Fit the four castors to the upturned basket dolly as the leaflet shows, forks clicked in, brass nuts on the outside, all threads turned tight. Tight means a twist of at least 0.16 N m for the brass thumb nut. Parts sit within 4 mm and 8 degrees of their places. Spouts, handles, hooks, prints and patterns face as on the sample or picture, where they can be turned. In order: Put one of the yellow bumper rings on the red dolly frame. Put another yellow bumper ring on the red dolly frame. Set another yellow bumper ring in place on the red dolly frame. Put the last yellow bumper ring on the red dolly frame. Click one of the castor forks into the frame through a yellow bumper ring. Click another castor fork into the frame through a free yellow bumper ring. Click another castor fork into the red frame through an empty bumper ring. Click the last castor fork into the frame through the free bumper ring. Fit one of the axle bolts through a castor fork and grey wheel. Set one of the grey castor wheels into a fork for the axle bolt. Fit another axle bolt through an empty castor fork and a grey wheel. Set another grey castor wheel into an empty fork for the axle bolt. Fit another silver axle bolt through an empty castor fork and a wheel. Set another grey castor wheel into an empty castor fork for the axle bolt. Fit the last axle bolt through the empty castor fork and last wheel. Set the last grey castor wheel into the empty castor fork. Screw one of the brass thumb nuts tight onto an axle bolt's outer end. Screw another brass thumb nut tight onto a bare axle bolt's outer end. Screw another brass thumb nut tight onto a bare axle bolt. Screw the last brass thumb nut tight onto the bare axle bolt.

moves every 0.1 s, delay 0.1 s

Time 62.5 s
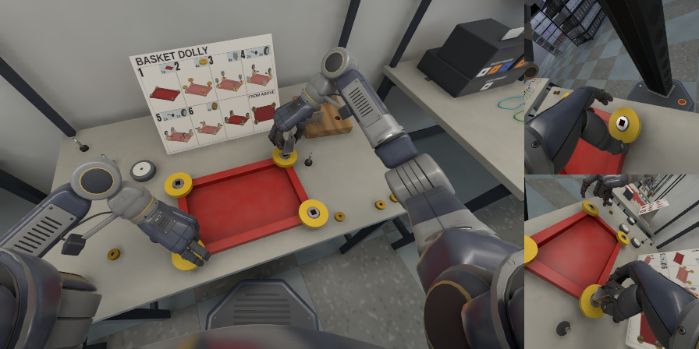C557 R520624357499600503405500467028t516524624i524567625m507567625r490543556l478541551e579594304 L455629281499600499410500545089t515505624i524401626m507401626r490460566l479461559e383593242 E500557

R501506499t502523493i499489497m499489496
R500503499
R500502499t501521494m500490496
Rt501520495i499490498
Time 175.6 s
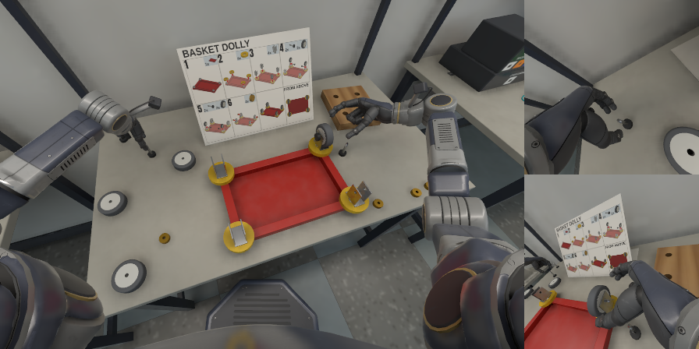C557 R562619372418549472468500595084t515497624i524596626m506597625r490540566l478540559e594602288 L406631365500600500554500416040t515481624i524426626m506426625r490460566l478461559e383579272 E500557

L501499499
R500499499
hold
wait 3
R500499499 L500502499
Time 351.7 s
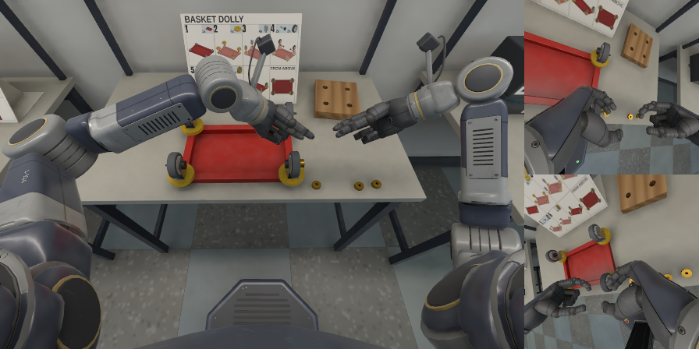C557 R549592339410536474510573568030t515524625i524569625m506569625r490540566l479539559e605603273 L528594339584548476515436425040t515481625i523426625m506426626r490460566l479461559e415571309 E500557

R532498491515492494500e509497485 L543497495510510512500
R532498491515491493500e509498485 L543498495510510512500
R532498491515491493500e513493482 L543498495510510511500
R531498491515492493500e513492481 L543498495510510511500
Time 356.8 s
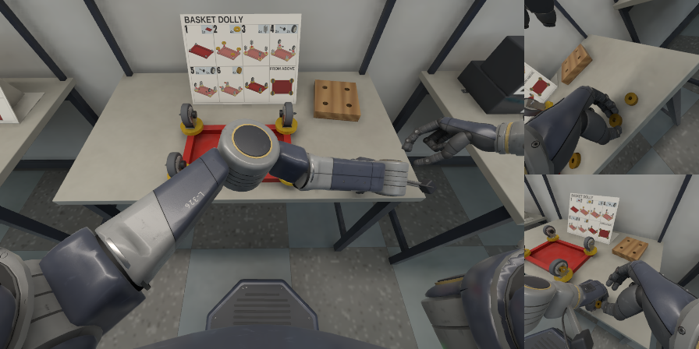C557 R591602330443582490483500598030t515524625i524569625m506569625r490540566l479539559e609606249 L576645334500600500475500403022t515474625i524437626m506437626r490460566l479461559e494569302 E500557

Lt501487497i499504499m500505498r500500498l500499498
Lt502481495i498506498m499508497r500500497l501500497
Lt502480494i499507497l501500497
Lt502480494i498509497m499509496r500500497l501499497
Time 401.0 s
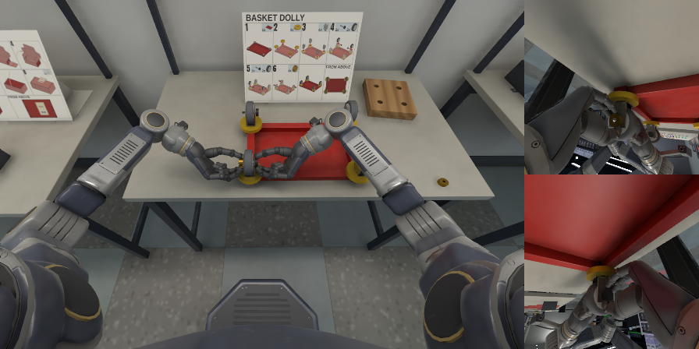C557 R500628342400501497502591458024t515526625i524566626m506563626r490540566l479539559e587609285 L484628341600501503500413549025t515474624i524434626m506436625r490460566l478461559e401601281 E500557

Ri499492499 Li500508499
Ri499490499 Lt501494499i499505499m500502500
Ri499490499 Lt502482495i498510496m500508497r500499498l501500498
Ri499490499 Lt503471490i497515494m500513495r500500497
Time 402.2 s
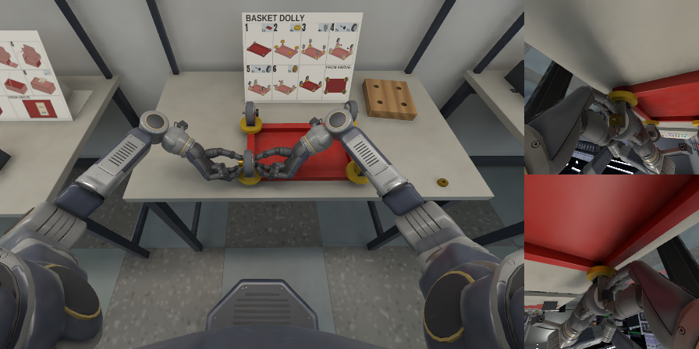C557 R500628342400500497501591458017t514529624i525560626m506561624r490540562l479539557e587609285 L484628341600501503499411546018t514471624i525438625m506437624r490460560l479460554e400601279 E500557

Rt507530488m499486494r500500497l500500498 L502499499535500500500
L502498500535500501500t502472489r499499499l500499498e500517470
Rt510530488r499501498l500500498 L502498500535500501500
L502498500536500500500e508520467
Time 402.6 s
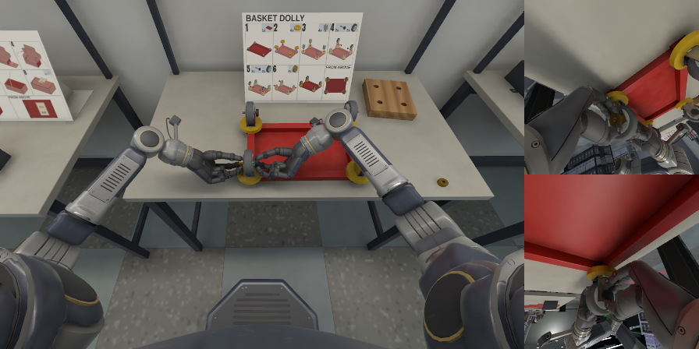C557 R500628342400500498501591458014t510530623i528557626m505562624r491540559l479540554e587609285 L484628341600501503501400493018t519471624i524438626m505439624r490459557l478459552e399607267 E500557

Rt513529488i492482492r500501498l500501498 L502497500534500500500t497472489r500499499
L502497500521500500500
Rt516529489m500485493r500501499 Lt493472489m500509496r500499499
L502497500503499499500
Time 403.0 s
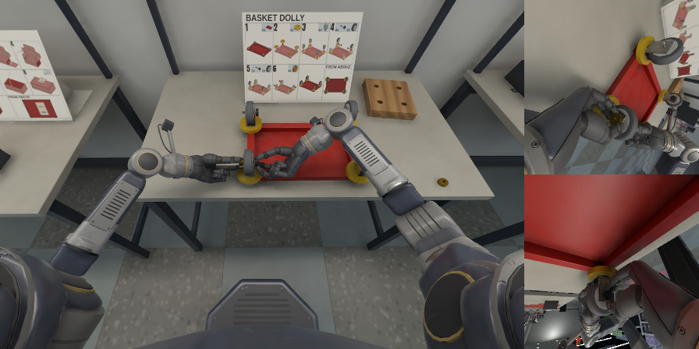C557 R500628342400500498501591458015t507530623i523559626m505562625r490541557l479541551e587609285 L484628341600501502502412453017t522471624i524437626m505440624r490458556l478458551e402614255 E500557

Rt517529489i498480492r499502499l500501500 Lt492472489
Rt507524490i499481492m500488494
Lt492473489
Ri496484493m500489495 L503498499501501500500t496477492i497515495m500509496
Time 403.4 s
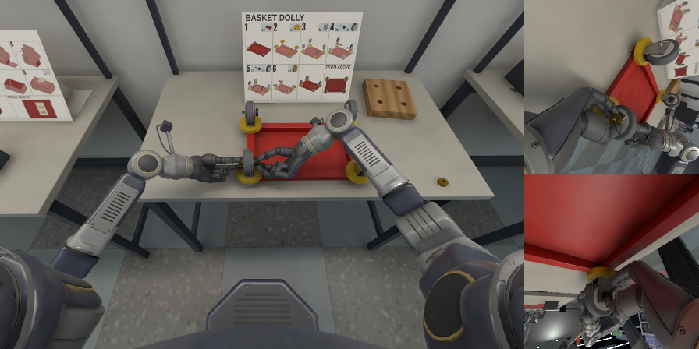C557 R500628342400500498501591458009t512534623i525556626m505560624r490542556l478542551e587610285 L483628341600501504502413451017t519470624i524438626m505438624r490457556l478458551e402615254 E500557

Rt507519493i496491496m500492497r500500501l501499501 Lt501490497i499506498m500505498
Rt506505499i498502499m501501499r501497503l501498503 Lt505501500i500499500m500502499
Rt506492502i499513501m501508501r500498506l500499505 Lt505502500i500497500m501500500
Rt505489502i499515501m501509501r500498509l501498507 Lt504503500i500496500m500498500
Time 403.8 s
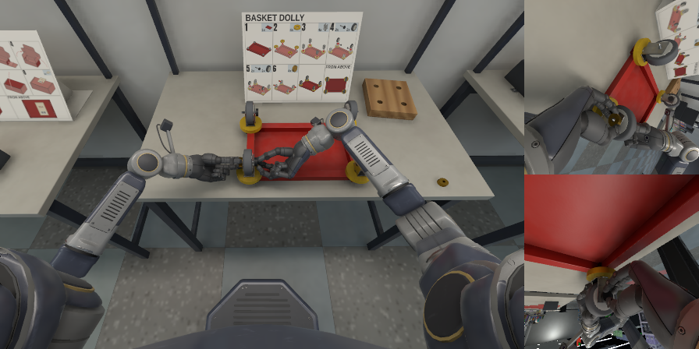C557 R500628342400500498501591458007t510535622i525554624m505560624r490542557l479541552e587609285 L483628342600501503503413451019t516471624i525438625m505437624r490457556l478458551e402615254 E500557

Rt505487503i499516502m501509502l500499505 Lt502503500i500495500m500497500
Rt505485503m500503501r500500504l501499503
Rt505484503i500502500l500500501 Lt500501500i500495501
Rt505483503i500498500m500499500 L502500498499501499500i500495501
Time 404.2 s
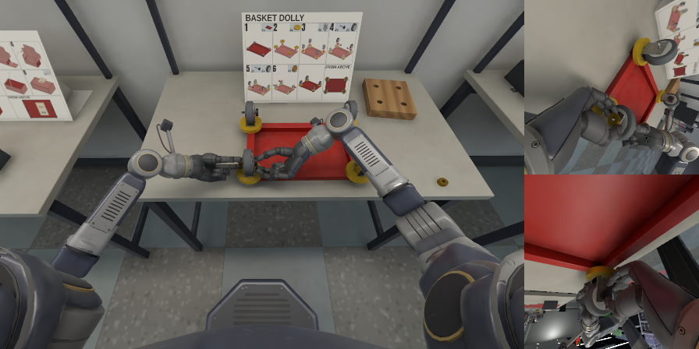C557 R500628342400500498501591458022t513533622i524571626m506570625r490540566l479539559e586610285 L484627342600501503503413451025t519475624i524436625m505433624r490457556l478458551e402615254 E500557

Rt504484503 L502500498488501499500i500494502
Rt499499500 L501501498475500499500
Rt498506499i500499500 L502501498467500499500e489479534
Rt497508499 L502500498465501499500m500501500
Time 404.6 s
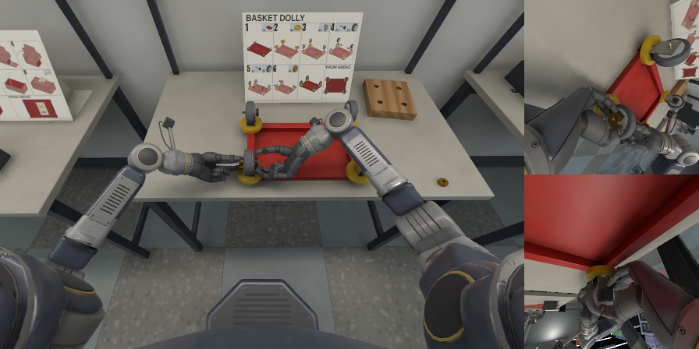C557 R500628342400500498501591458037t518517625i524570626m506569625r490540566l479539559e587609286 L484627342600500503502408461027t519475624i524433625m505432625r490457556l478458551e401612259 E500557

L502500498465501499500
Ri501498500 L502500498465500499500i500497500
Rt500501500 L503499497465500498500e505484532
L503499497467501498500i500498500
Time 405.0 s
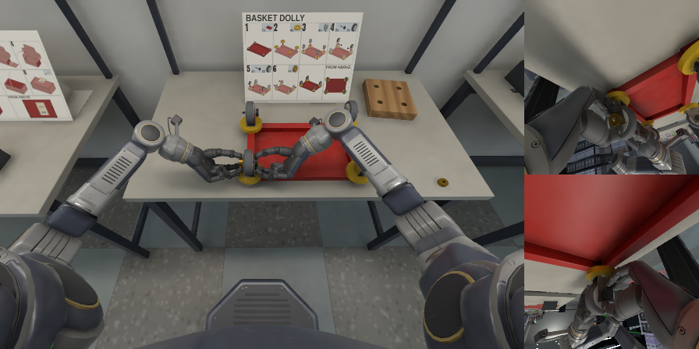C557 R499628342400500497501591458030t515525624i523569626m506569625r490540566l479539559e587609285 L484628342600501504500402518028t519475624i524431626m505434624r490457556l478458551e399604273 E500557

L502499498477501499500
Ri500498499 Li500499500
hold
hold
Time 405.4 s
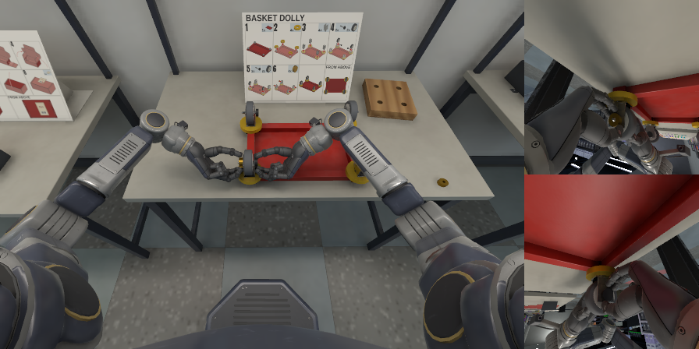C557 R499628341400500497501590457029t515525624i524569626m506569625r490540566l479539559e586609285 L484628342600501503499413549028t519475624i525431626m505434624r490457556l478458551e401600281 E500557

Li500500501
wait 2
Li499501500
Ri500500501
Ri500501501
hold
Li500501499
R498499500t500504500i500496500m500496500 L502499498t496498501i499507499m502502501r500502510l501503509
Rt500505500i500495500m500495500 Lm502503501
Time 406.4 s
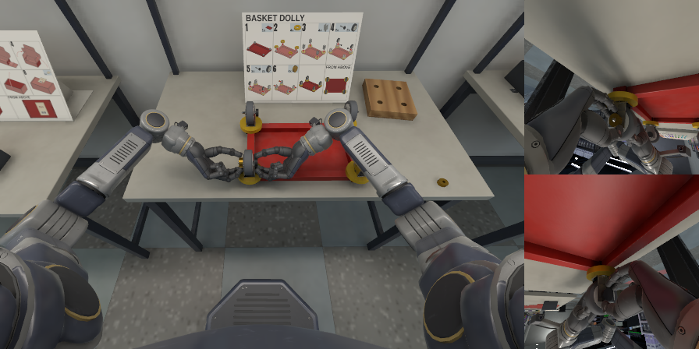C557 R499628342400500497501591458029t515525624i524568625m506569625r490540566l479539559e587609285 L484628342600501503500413549027t519475624i524432626m505434624r490457556l478458551e401600281 E500557

Rt500505500i500495500m500495500 Lt496497501i499506500m501504501
Rt500500499i500494500m500495500 Lt498501500i500506500m500505500
Rt501500500i500493500m500495500 Li501500500m500505500
Ri500492499m500495500 Li500499500m500506500
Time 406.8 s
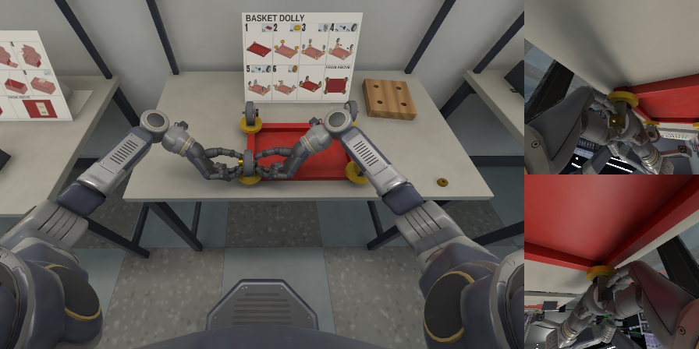C557 R499628342400500497502591458023t514527625i524567626m506564625r490540566l479539559e586609286 L484628342600501503500413549023t515474625i524437626m506436626r490459566l479461560e401600281 E500557

Ri500490499m500500499 Lt501486497i499506498m500505498r500500499l500499499
Ri500490499 L502498500t502474492i498513496m499509495r500500497l500500498
Ri499491499 Lt503466487i497517494m499514492l501500497
Rt500508498i499493497m500497499 Lt503468488r500500497l501500497
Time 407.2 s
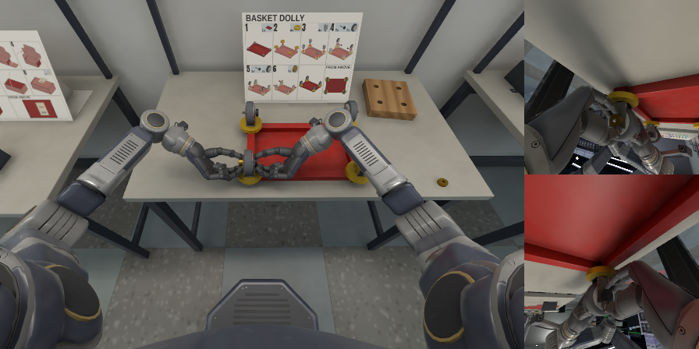C557 R500628342400501497502590457022t515525625i525562627m506562625r490540566l479539559e586609286 L484628342600501503500413549020t515473624i524438625m506438625r490459565l479461559e401600282 E500557

Rt502520494i497488495m499492497r500501498l500500498 Lt503470488r500500497
Rt503531489i497483493m499487495r500500497l501500497 Ll501500497
Rt504533488i496481493m499486494 L501499498502500499500r500500497l500500498
Rr500500497l501501497 L501498498514500500500
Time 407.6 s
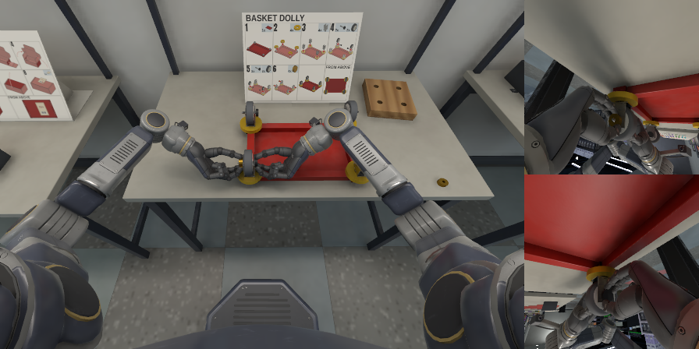C557 R499628342400501497502590457018t514528624i524561626m506561624r490541564l479539558e586609286 L484628342600501503500413549018t515471624i523438625m506438625r490459561l479461555e401600281 E500557

Ri496481492r500500497 L501498499527500500500r500499497l500499498
Rl500500498 L501499499533500500500e494513474
Rm500485493r500500497l500500498 L502499499535500501500
Rt509531487i495483493l500500498 L501498499535500501500t500470489m499514494r500499498l500499499
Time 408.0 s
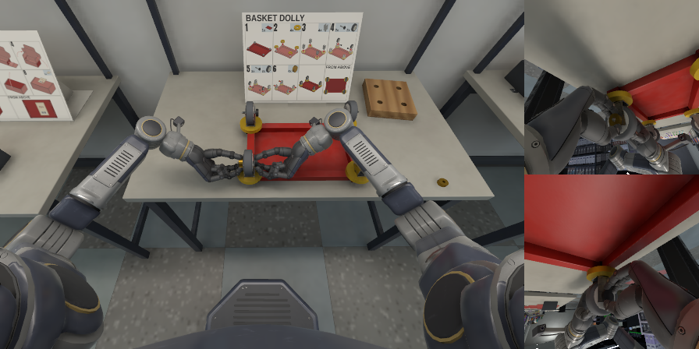C557 R499628342400500497501591458016t511529624i526559626m506561625r490540561l479540555e586609286 L484628342600501503500402518018t517471624i523438626m506438625r490459558l479460553e399604274 E500557

L501498500535500500500e505519468
Rt513531488r500501498l500501498 L502498500535500500500
L502498499533500501500t495470488i498518493m500511495r499499499l500499499
Rt516531488m498483492r500501498 L502498500521499501500
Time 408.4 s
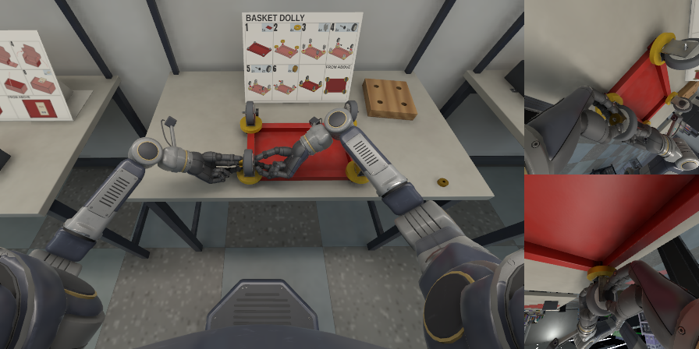C557 R499628342400500498501591458015t507530623i525558625m507562625r490540558l479540553e586609286 L484628341600500502501405468018t522471624i522437626m505440624r490458557l478459552e401612259 E500557

hold
L501497501502500499500t493471488m501508496
Rt517531487r499501499l500501499 L502497501
Lt492472488i499521492
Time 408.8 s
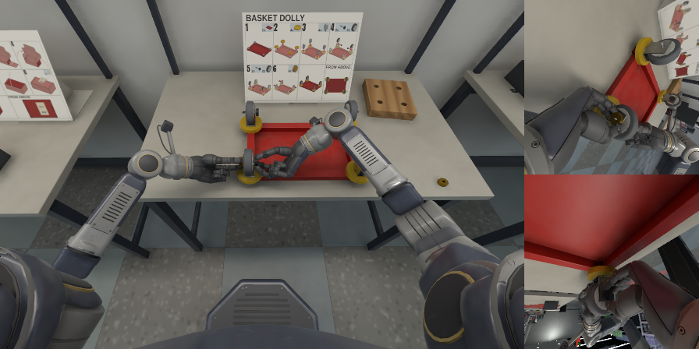C557 R499628342400500498501591458015t508530624i525558625m504561625r490541557l478541551e586609286 L484628341600501503503413452017t520470624i522436626m505442624r489457556l478458551e403615254 E500557

hold
Rt515525491i496486494m501488494r500501500 Lt496477492i499517495m500507497
Rt506510498i498494498m501495498 Lt499491498i499506499m500503499
Rt500499500i500501500m500501500r500499500 Lt502500500i499499500m500499500
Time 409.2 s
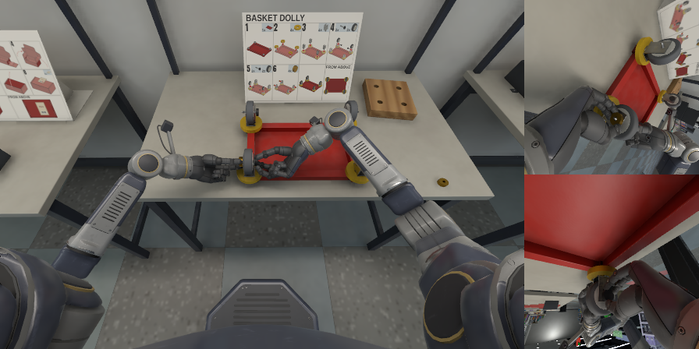C557 R499628342400500498501591459014t508530623i526558626m504560625r490542556l478542551e587609286 L484628341600501503503412452017t516470624i523436626m506441624r489457556l478458551e403615254 E500557

Rt500498500i500502500m499502500r500499500 Lt502502500i499498500m500498500
Rt501497500i500504500m499503500 Lt502503500i499496500m500497500
Rt501496500i500505500m499504500 Lt501504500i500495500m500496500
Rt504494500i500511500m501507500r500499504l501498504 Lt499504500i501495500m500493500r500502503l500500502
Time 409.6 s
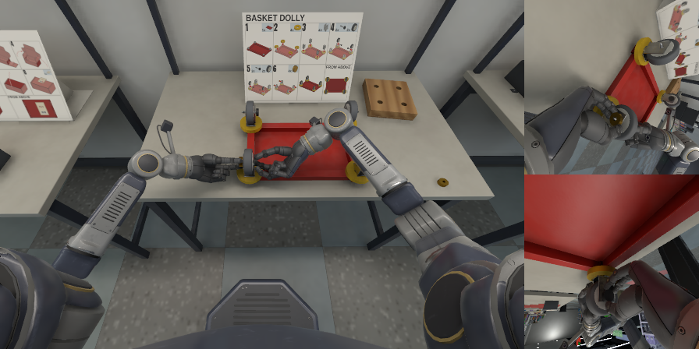C557 R499628342400500498501591458019t508527623i526559625m504563625r490541556l478542551e587609286 L484628342600501503502413451022t518473624i522434626m506438625r489457556l478458551e403615254 E500557

Rt505498500i499512500m502504500l500499503 Lt498502500i502495500m501493500r500502506l500501503
Rt505500501i499511501m502503501r500499507l501498506 Lt497500500i502496500m501494500r501502506l501503504
Rt504502501i497508501l500499503 Li502497500m501498500r500500503l501502505
Ri497506501m502502501r500500504 L502500499498500500500i502497500r500500502l500500503
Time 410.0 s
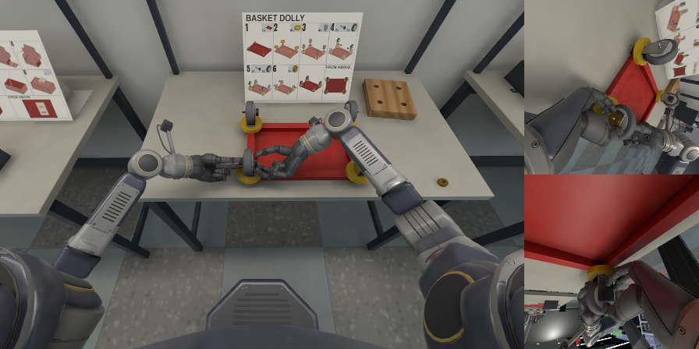C557 R499628342400500498501591458030t512523624i525569625m505568625r490540561l478540554e586609286 L484628342600501503502413451030t517476624i523431625m506431625r490460561l478460554e403616254 E500557

Rr500500502l500500502 L501500499487500499500m500500501r500500502l500500503e492490515
Ri499503500r500500502 L501500499474501498500r500501503
Ri500502500m501502500r500500502 L502501499467501499500i500500501r500500502l501501502
Ri500501501l501500502 L502500498465500499500i499502500r500500502
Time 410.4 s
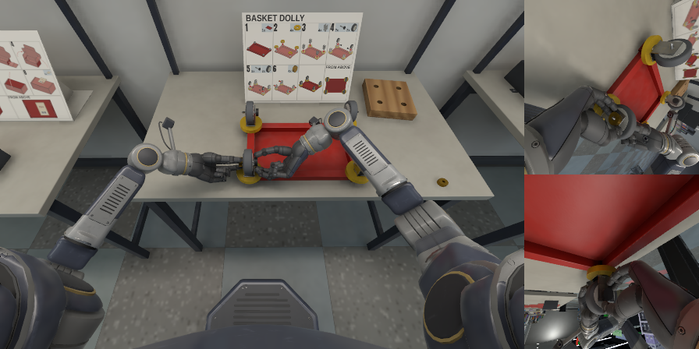C557 R499628342400500498501591458031t515525625i522572625m507568625r490540565l478539558e586609286 L484628342600500503501405468031t515475624i525428625m507431625r490460564l478461558e400612260 E500557

Ri500500501 L502499497465500499500i499503500e497480535
L502499497465500498500i499503500
Ri501499500m499500500 L502499498465500498500m499500501
Rm499499500 L502499498467501499500
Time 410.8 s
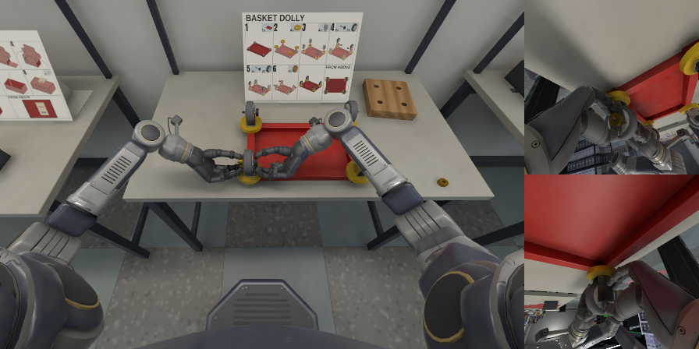C557 R499628342400500498501591458031t515525625i522572626m507570625r490540566l479539559e586609286 L484628342600501504500402519030t515475624i524431625m507431625r490460566l479461559e399604273 E500557

Ri501499500 L502498498478501499500i500499500
Ri501498501 Li500499500
hold
Ri502498500
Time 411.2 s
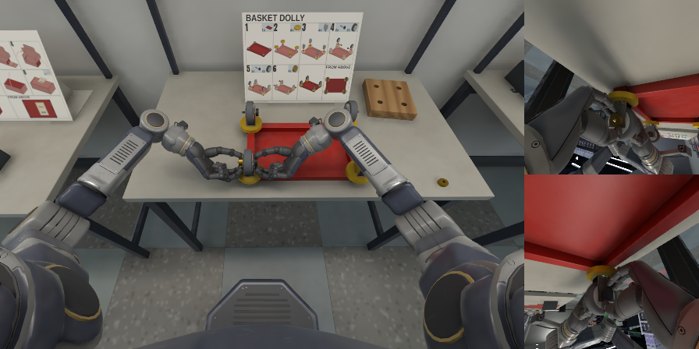C557 R499628342400500497501591458030t515525625i523571626m506569625r490540566l479539559e586609285 L484628342600501503499413549030t515476624i524431626m506431625r490460566l479461559e401601281 E500557

Ri502498500
hold
Ri501498499
Ri500498499
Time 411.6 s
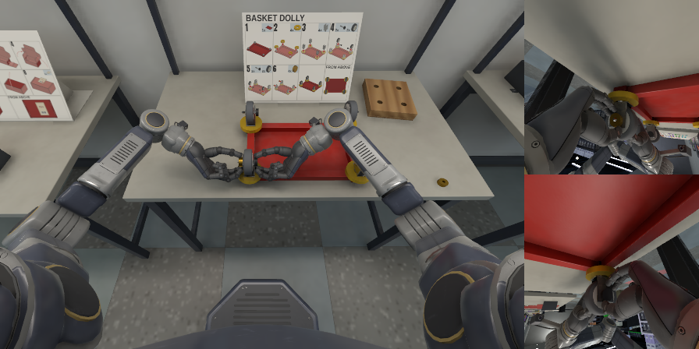C557 R499628342400500497501590457030t515525625i524570626m506569625r490540566l479539559e586609286 L484628342600501503499413549030t515476624i524431626m506431625r490460566l479461559e401601281 E500557

hold
Ri500497500
Ri500497500
hold
Ri499497499 Lm500501500
R498498500 L502499499
Rt500504500i499494500m500497500 L502499500t500497500i500504500m500504500
R498498500t500505500i500495500m500495500 Lt500495500i500505500m500505500
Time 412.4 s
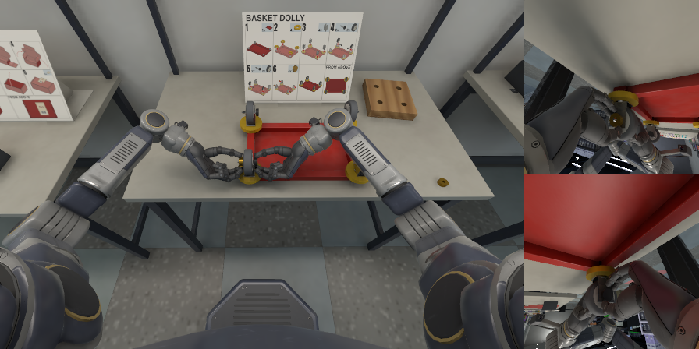C557 R499628342400500498501590457029t515525625i524569625m506569625r490540566l479539559e586609286 L484628342600501503499413549029t515476624i523431625m506431625r490460566l479461559e402601281 E500557

Rt500505500m500495500 Li500506500m500505500
Rt500500499i500493499m500495500 Lt500501500i500507500m500505500
Rt500500499m500495500 L502499500t500501500i500508499m500505500
Ri500493499m500495500 Li500509499m500505500
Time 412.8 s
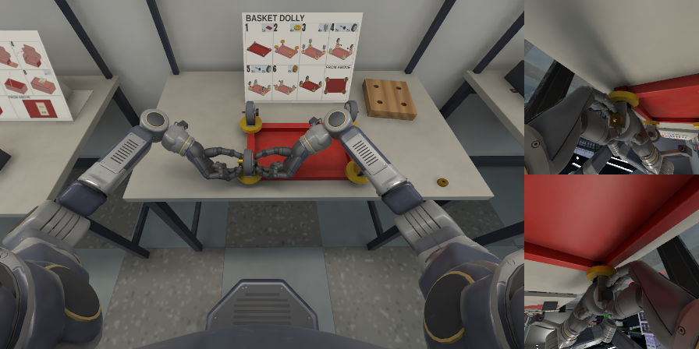C557 R499628342400501497502590457024t515527625i524568626m506564625r490540566l479539559e586609286 L483628342600501502500413549024t515474625i524432626m506436625r490460566l479461559e402601282 E500557

Ri499493499m500499500 Li500509499m500505500
Rt501500500i499493499 Li500506499m500500499
Lt501487497i499506497m500505497r500500499
Ri500493499 Lt502475493i498511496m500510495r500500497l500500498
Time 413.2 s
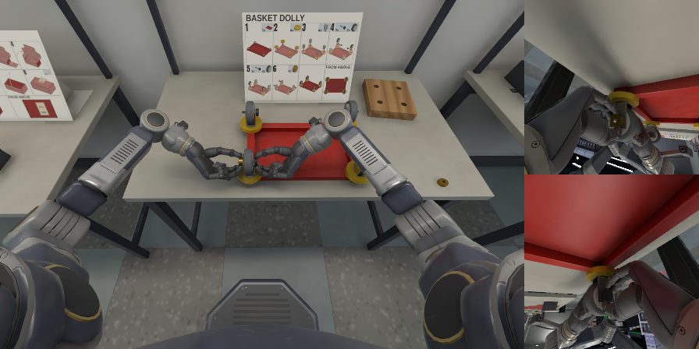C557 R499628342400501497502590457023t515525624i524564626m506562626r490540566l479539559e586609286 L483628342600501502500413549022t515475625i525438627m506440626r490460566l479461559e402601282 E500557

Lt503467487i497516493m499515493l501500497
Ri500493500 Lt504469488i497517494r500500497
Rt500502500i499498500 Li496518493m499516493r500500497l501499497
Rt501512498i498493498m500494498r500500499l500500499
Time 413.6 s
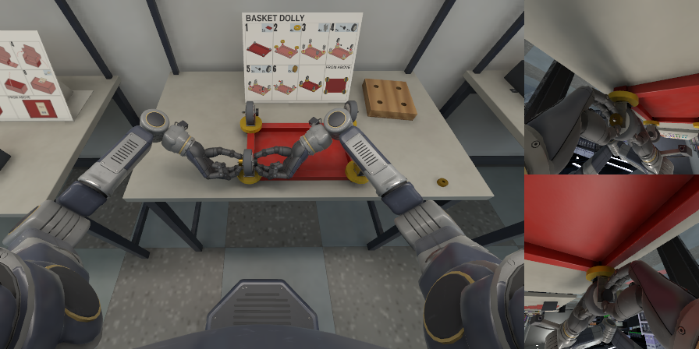C557 R499628342400501497502590457022t515525624i525562626m506562626r490540566l479539559e586609286 L483628342600501502500413549017t515471624i525438626m505440625r490460563l479461557e401601282 E500557

Rt502524493i497488495m499489495r500500497l500500497 Lr500500497l500500498
Rt503531489i497483493m499485493 Lr500499497l500500498
Ri497483493r500500497 L502499500501500499500
Rt503530489i497482493m499485493r500500497l501501498 L502499500513500500500e495501493
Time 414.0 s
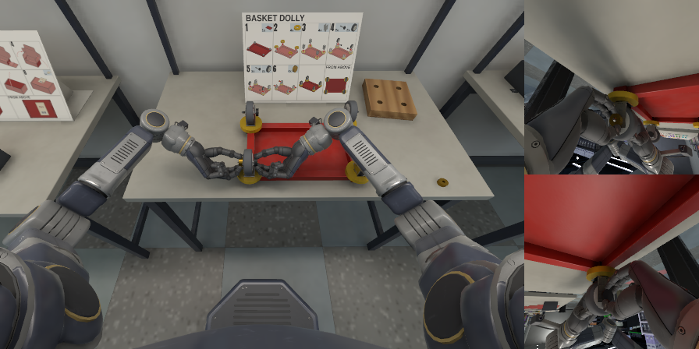C557 R499628342400501498502591458018t515528624i524561626m506561625r490540564l479539557e586609286 L484628342600501502500413549017t515471624i524438626m506440625r490460559l479461554e402601282 E500557

Rl501501498 L502499500526499500500r500499498l500499498
Rt504530488r500500497l501501498 L501498500533499500500
Rr500500497l500500498 L501498501535500500500
L502498501535500501500t499470488i498519493m500513493r499499499l500499499e500516470
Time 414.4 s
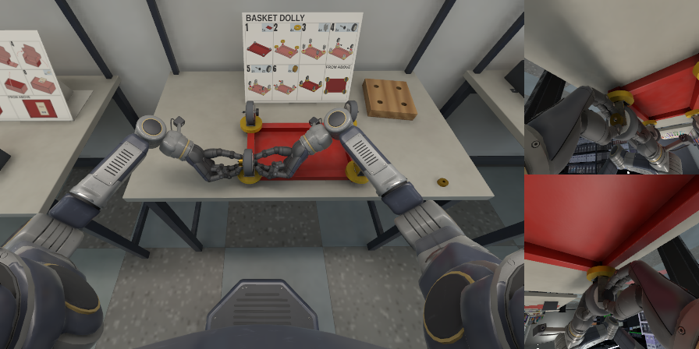C557 R499628342400500498501591458017t513529624i524561626m505560625r490540561l479540555e586609286 L484628342600501502500402520017t518472624i523437626m506442625r490459557l479460552e399604274 E500557

Rt507529489m501485493r500501497l500500498 L502498501535499500500
L502497501536499500500t495470488i498519494m500511494r500499499e508520466
Rt511529489m500484493l500501498 L502497502535499500500
L502496502523499500500t492470488r500499500
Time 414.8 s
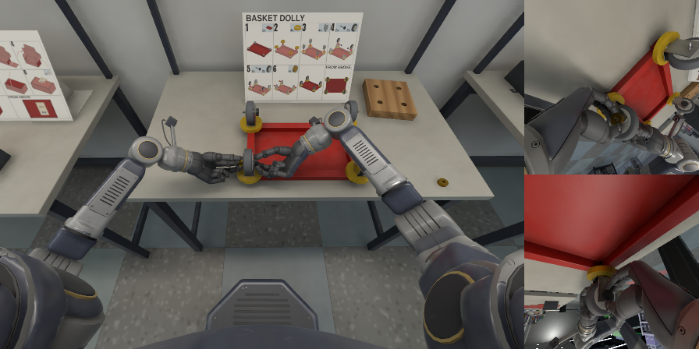C557 R499628343400500498501591458016t508529623i524559625m506561625r490541558l479540552e586609286 L484628341600501502502405470017t523471624i524436626m506443624r490458556l478459551e400612260 E500557

Rt514529489m499483492r499501499
L502496501504500499500t489471488m500510495
hold
Rt515530488r500502499
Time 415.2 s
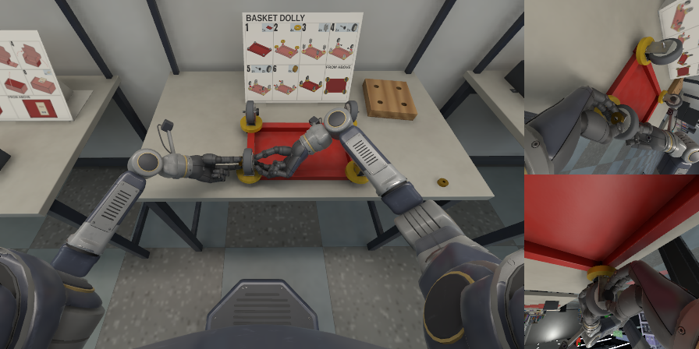C557 R499628343400500498501591458015t508529623i524559625m505560625r490542557l478541551e586609286 L483628342600502502503412452016t523470624i524435626m505443625r490457556l478459551e403615254 E500557

Rt513524492i497487495m500487494r500501499 Lt493477492i498517495m500508496
Rt505510498i499495498m500495498 Lt496491497i499506498m500504498
Rt499499500i500501500m500501500r500499500 L503497500t502501500i499499500m500501500
Rt499498500i500502500m500503500 Lt502502500i499498500m500499500
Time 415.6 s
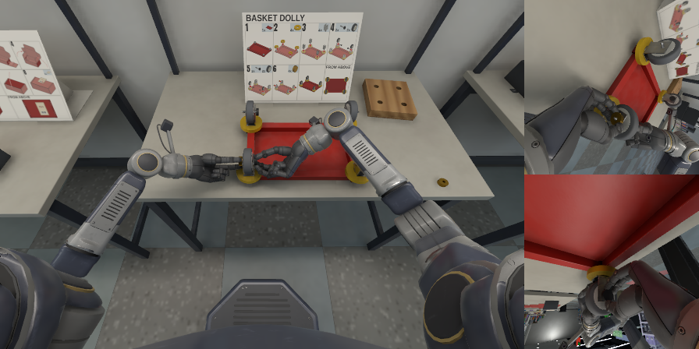C557 R499628343400500498501591458016t509529624i525560625m505560625r490543556l478541551e586609286 L483628342600502502503413451016t521470624i525435627m505442625r490457556l478459551e403615254 E500557

Rt500497500i499503500m500504500 Lt501503500i499496500m500497500
Rt501496500i500504500m500504500 Lt500504500i500495500m500496500
Rt504495500i500509500m500507500r500499504l501498502 Lt497505500i500494499m501490500r500500503l501502502
Rt505498500i499510500m501507500l500498505 Lt495502500m501489500r500501504l501502505
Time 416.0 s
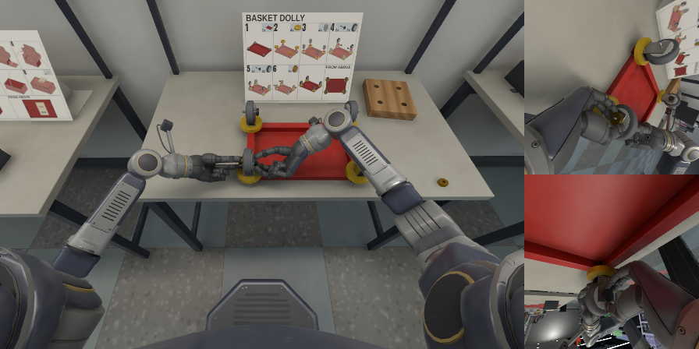C557 R499628343400500498501591458022t508526624i524562625m505564625r490542556l478541551e586609286 L483628342600501503502413451023t523474624i524433626m505439625r490457556l478459551e403615254 E500557

Rt505500501i499510501m501507501r500499507l500498505 Lt494500501i500496500m502490500r500504505l500501504
Rt504502501i499507501 Lt495499500i500498500m502493500r500502505l500501503
Ri499505501r500500504 Lt497499500r500499504l500500502
Rm501503500r500500502l501500502 Lr500499503
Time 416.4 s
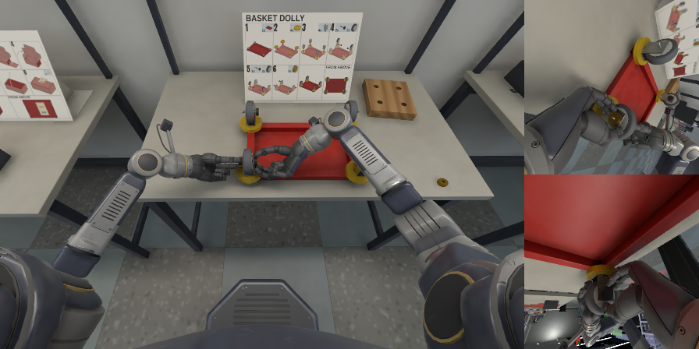C557 R499628343400500498501591458031t513524624i523569625m506570625r490540563l478539556e586609286 L484628342600501503502413450031t517476625i523430625m506429625r490460562l478460555e403615254 E500557

Rr500500502 Li501499501m501499501r500500502l501500502
Rm501502500 Lm500500501
Ri501503501m500499500r500500501l500500502 Lr500501501l500500502
Ri501502501m499497500 Lm500501501r500500501l500500502
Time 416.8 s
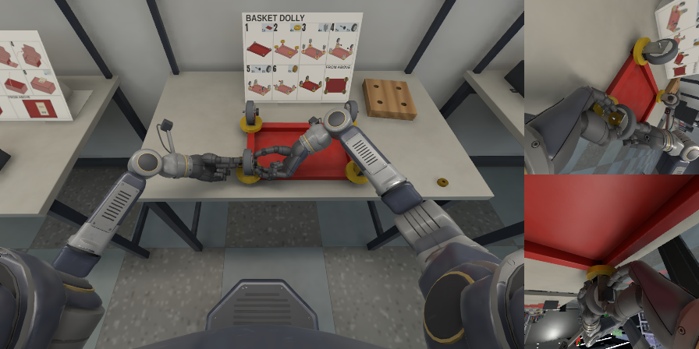C557 R499628343400500498501591458031t514525625i523570625m507572625r490540565l479539558e586609286 L484628342600501503502413451031t516475624i524431625m507428625r490459565l479461558e403615254 E500557

Lm499501501r500500501
R501499499i501502501 L500499499m499502501
R504499499 L497499499m499502501
R510496499i501501501 L491497498i500501500m500503500
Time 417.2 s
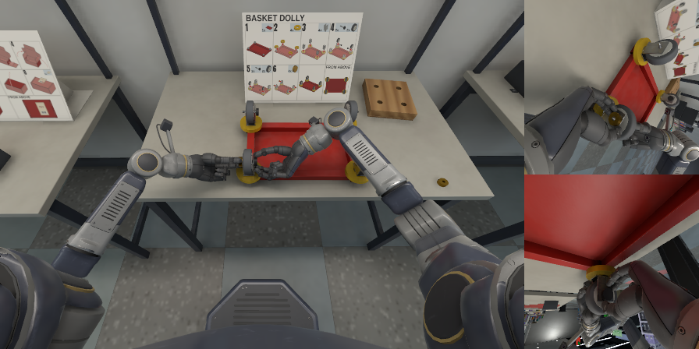C557 R499628342400500498501591458030t514525625i523570626m506569625r490540566l478539559e586609286 L483628342600501503502413450031t516475624i524430626m507428626r490460566l479461559e403615254 E500557

R515492499i500498500 L485492498
R516482500i500497499e511492501 L484482498
R515471500 L485472499
R511461499 L491464499e485485509
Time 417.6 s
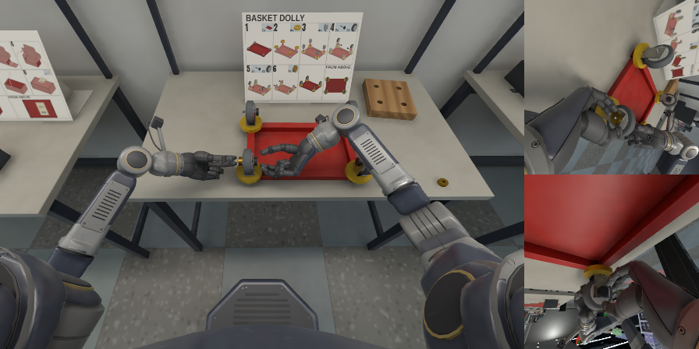C557 R504624342400500498501591458030t514525625i524570626m506569625r490540566l478539560e589608285 L478624342600501503502413450029t516475624i524431626m507431626r490460566l479461559e401614253 E500557

R506454499 L496461499e485483512
R503454499 L499468499e489487511
R501459499 L500480499e494492507
R500470499 L500490499
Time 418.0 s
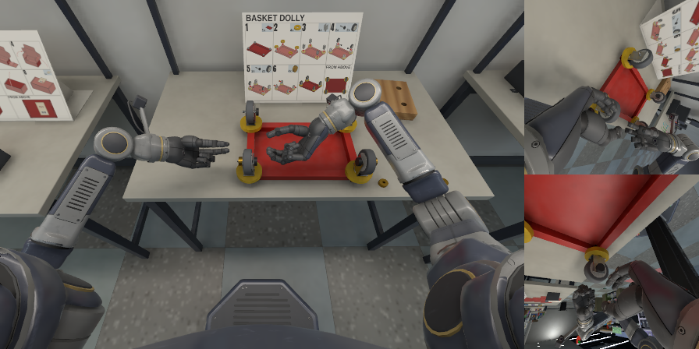C557 R508605343400500498501591458029t514525625i524569625m506569625r490540566l478539560e593601289 L475609342600501503502413451029t516475624i524431626m507431626r490460566l479461559e395607257 E500557

R500481499
R500491499
R500497499
hold
